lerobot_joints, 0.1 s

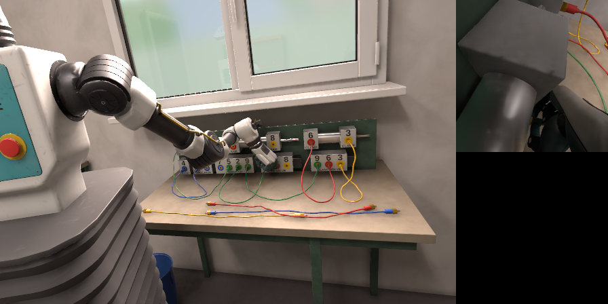R joints 36 29 51 3 -79 111, 517 -571 41, 41 14 -90, -45 -83 -33, 0, tips 11 37 105, 18 58 108, 7 45 63, -10 44 56, -22 42 51. Torso joints 335. Base. Camera -564 -406 478, 96 -1 -29, -6 -99 -14
{"j1.pos": 36.0, "j2.pos": 29.1, "j3.pos": 51.3, "j4.pos": 2.9, "j5.pos": -78.7, "j6.pos": 111.2, "grip.pos": 0, "thumb_x.pos": 11.3, "thumb_y.pos": 37.3, "thumb_z.pos": 104.6, "index_x.pos": 18.3, "index_y.pos": 57.9, "index_z.pos": 108.2, "middle_x.pos": 6.6, "middle_y.pos": 45.0, "middle_z.pos": 62.5, "ring_x.pos": -10.4, "ring_y.pos": 43.5, "ring_z.pos": 55.6, "little_x.pos": -22.3, "little_y.pos": 41.8, "little_z.pos": 50.6, "t1.pos": 334.7, "forward.pos": 0.0, "left.pos": 0.0, "turn_left.pos": 0.0}

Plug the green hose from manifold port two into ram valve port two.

{"j1.pos": 31.7, "j2.pos": 30.8, "j3.pos": 57.0, "j4.pos": 6.1, "j5.pos": -75.4, "j6.pos": 107.6, "grip.pos": 1, "thumb_x.pos": 21.4, "thumb_y.pos": 61.5, "thumb_z.pos": 86.4, "index_x.pos": 24.5, "index_y.pos": 30.5, "index_z.pos": 86.9, "middle_x.pos": 6.6, "middle_y.pos": 45.0, "middle_z.pos": 62.2, "ring_x.pos": -10.6, "ring_y.pos": 43.6, "ring_z.pos": 55.4, "little_x.pos": -21.7, "little_y.pos": 42.2, "little_z.pos": 50.3, "t1.pos": 334.8, "forward.pos": 0.3, "left.pos": -0.2, "turn_left.pos": 0.0}
